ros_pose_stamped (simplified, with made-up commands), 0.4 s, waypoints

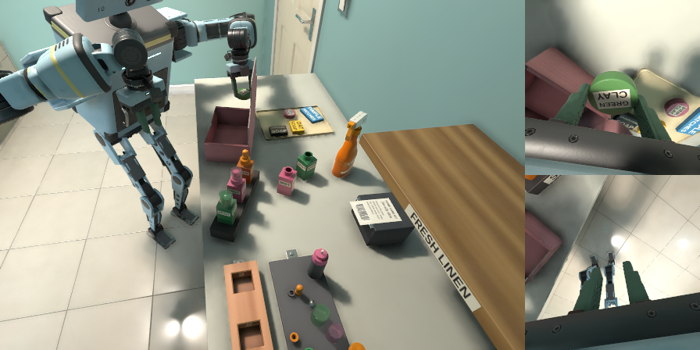R 460 -230 256, 0 0 -100, 0 -100 0, 30. L 412 262 121, 20 -10 -98, 47 88 1, 62. Base. Camera 1061 -605 735, -36 59 -72, 83 56 4
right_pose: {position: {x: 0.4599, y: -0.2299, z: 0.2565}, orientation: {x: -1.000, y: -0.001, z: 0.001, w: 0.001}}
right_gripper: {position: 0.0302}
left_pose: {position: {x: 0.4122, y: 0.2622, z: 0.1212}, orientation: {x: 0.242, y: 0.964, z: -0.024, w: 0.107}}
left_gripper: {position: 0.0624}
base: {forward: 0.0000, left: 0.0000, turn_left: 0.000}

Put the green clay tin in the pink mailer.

right_pose: {position: {x: 0.4604, y: -0.2300, z: 0.2565}, orientation: {x: -1.000, y: -0.001, z: 0.001, w: 0.001}}
left_pose: {position: {x: 0.4637, y: 0.1684, z: 0.1167}, orientation: {x: -0.086, y: 0.991, z: 0.012, w: 0.103}}
left_gripper: {position: 0.0545}
base: {forward: 0.0001, left: 0.0002, turn_left: 0.000}
